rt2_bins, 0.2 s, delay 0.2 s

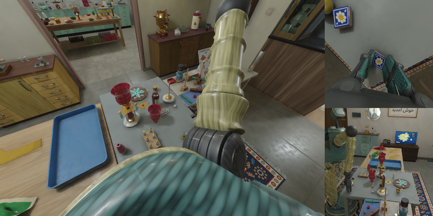R 206 -616 28, 0 0 -100, 38 -93 0, 32. Base. Head -48 49. Camera 102 -59 816, 44 -48 -76, -74 -67 0

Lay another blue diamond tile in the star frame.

0 130 127 143 128 128 129 204 128 128 128 128 128
